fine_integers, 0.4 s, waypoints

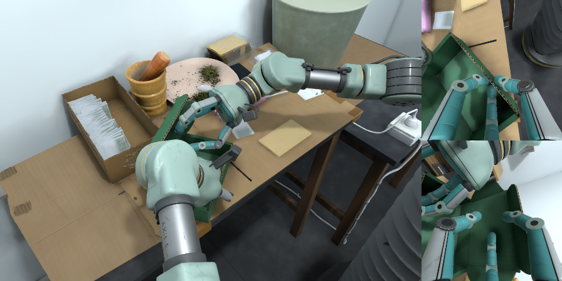R 579 285 146, 13 95 -27, 81 6 59, 44, tips 0 -30 147, 25 15 146, -26 15 146. L 491 282 41, 14 -50 -86, -95 -30 2, 11, tips 0 14 146, 11 -7 146, -11 -6 146. Base. Camera 179 539 619, 54 -43 -72, -64 -77 -2
57911,28467,14605,-11003,-18984,-15400,4372,0,-2996,14699,2546,1501,14636,-2616,1481,14646,49085,28193,4062,22122,-16179,5982,1052,0,1354,14638,1141,-665,14645,-1136,-638,14645,0,0,0

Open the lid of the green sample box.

57904,28463,14608,-11003,-18986,-15401,4442,0,-3000,14697,2561,1523,14638,-2633,1521,14610,49080,28192,4070,22117,-16179,5986,1033,0,1177,14650,1241,-665,14645,-1145,-627,14652,-5,-9,-4
